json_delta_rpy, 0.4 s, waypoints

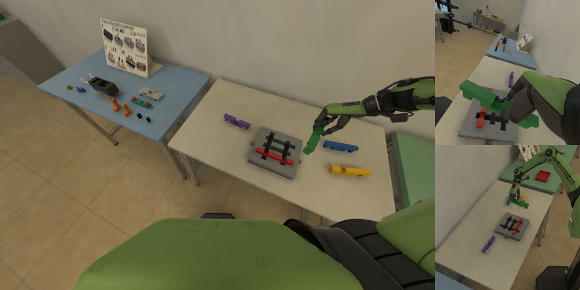R 455 -381 1096, -18 18 -97, 62 78 3, 7, tips 15 30 124, 15 61 125, 7 44 67, -10 38 59. Base. Camera 118 1 1539, 51 1 -86, 2 -100 0

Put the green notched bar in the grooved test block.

{"arm": {"position": {"x": -0.4, "y": 0.1, "z": 0.6}, "rotation": {"roll": 0.1, "pitch": 0.0, "yaw": -0.1}, "grip": 0.00, "thumb": {"thumb_x": 3.4, "thumb_y": 29.1, "thumb_z": -12.4}, "index": {"index_x": 5.5, "index_y": -28.1, "index_z": -13.5}, "middle": {"middle_x": -0.1, "middle_y": -0.1, "middle_z": 0.4}, "ring": {"ring_x": 0.0, "ring_y": 0.4, "ring_z": -0.6}}, "base": {"forward": 0.0, "left": 0.0, "turn_left": 2.9}}
